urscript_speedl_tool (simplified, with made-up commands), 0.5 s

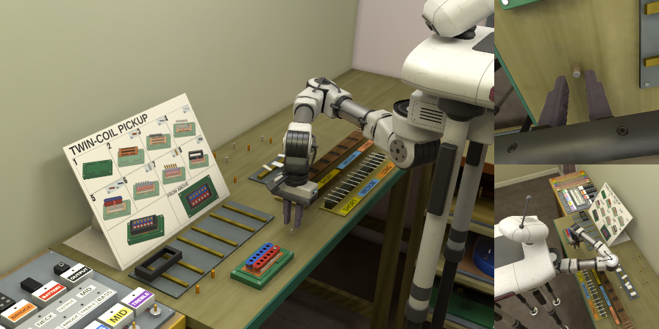R 142 864 1372, 0 100 0, -83 0 55, 21. Base. Camera 910, 1 45 89, 100 -3 0

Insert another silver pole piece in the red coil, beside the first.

speedl(in_tool([0.001, 0.000, 0.030, 0.00, 0.00, 0.00]), a=5)
rq_move(207)
set_base([0.000, 0.000, 0.000])
